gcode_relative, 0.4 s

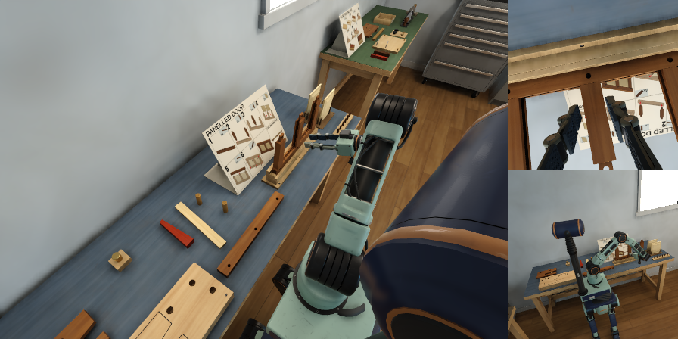R 293 -521 137, 92 2 -38, -5 100 -6, 42. Base. Camera 67 281 835, 36 -56 -74, -83 -55 1

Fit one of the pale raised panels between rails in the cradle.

G91 G1 X-0.1 Y-0.3 Z0.5
M100 (base) -0.9 -4.7 0.0
